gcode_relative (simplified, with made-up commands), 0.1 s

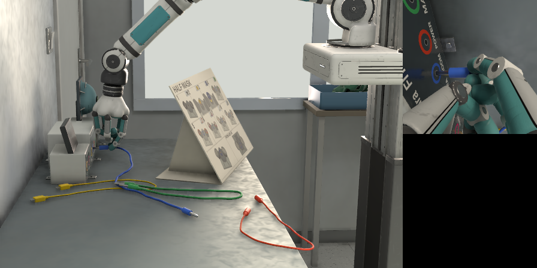R 744 -91 53, 11 -1 -99, -48 87 -6, 17, tips 0 30 91, 11 -6 148, 5 12 148, 6 -3 126, 18 3 107. Base. Camera 616 1827 515, -8 -97 -22, -100 8 1

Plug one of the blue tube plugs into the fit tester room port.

G91 G1 X0.0 Y-0.1 Z-1.3 A0.0 B0.0 C0.0 S16.8
